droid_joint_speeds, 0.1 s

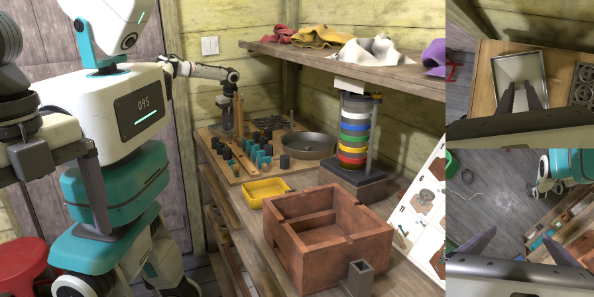R joints 43 112 -10 125 -55 107 -130, 240 -399 1137, 0 0 -100, 34 94 0, 128. L joints 83 114 -101 73 86 -77 -80, 98 777 879, -16 13 -98, 64 77 -1, 27. Torso joints 377. Base. Camera 557 -632 1403, -30 87 -40, 95 30 -7

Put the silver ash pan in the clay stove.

[0.00, 0.00, 0.00, 0.00, 0.00, 0.00, 0.00, 0.00, -0.16, 0.28, 0.43, 0.45, -0.09, -0.36, 0.32, 0.87, 0.000, 0.000, 0.000, 0.00]
